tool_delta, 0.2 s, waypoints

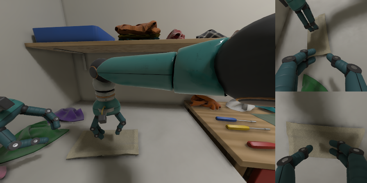R -108 256 293, -3 100 7, -98 -2 -19, 40, tips 0 -29 145, 12 28 146, -12 28 146. L -279 206 236, 59 74 31, -7 43 -90, 26, tips 0 22 145, 12 -21 146, -12 -21 147. Base. Head 3 17. Camera 1085, 0 30 96, 100 0 0

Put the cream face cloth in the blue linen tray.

R492514528503505517500t500500500i500500500m500500500 L500500500501500501499t500500500i500500500m500499500 B500500500 E501500
